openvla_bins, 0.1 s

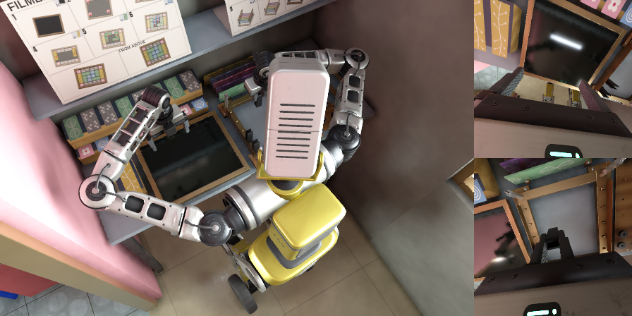R 78 -228 1319, -6 32 95, 89 -42 20, 21. L -216 -66 1158, 1 46 89, 83 -51 25, 110. Base. Camera 2049, -1 -46 -89

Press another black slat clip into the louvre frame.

116 141 125 128 128 128 1 128 128 128 128 128 128 255 128 128 128
